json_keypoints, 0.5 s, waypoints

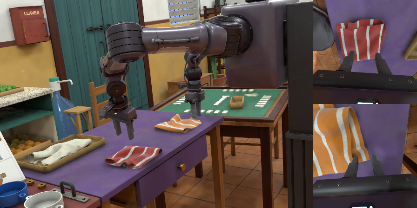R 502 -290 831, -1 3 -100, -2 -100 -3, 32. L 482 258 917, 18 -26 -95, 98 1 18, 50. Base. Camera -427 1213 1341, 60 -77 -24, -80 -59 -11
{"right": {"points": [502.4, -293.1, 950.7, 502.4, -263.8, 831.5, 501.2, -315.7, 830.0]}, "left": {"points": [460.8, 288.6, 1030.9, 516.6, 257.9, 923.4, 447.8, 257.2, 910.6]}, "base": [0.0, 0.0, 0.000]}

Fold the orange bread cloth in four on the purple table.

{"right": {"points": [500.6, -287.0, 935.6, 501.3, -258.2, 816.2, 500.1, -310.2, 815.0]}, "left": {"points": [460.8, 288.9, 1030.8, 516.6, 258.1, 923.3, 447.8, 257.3, 910.6]}}
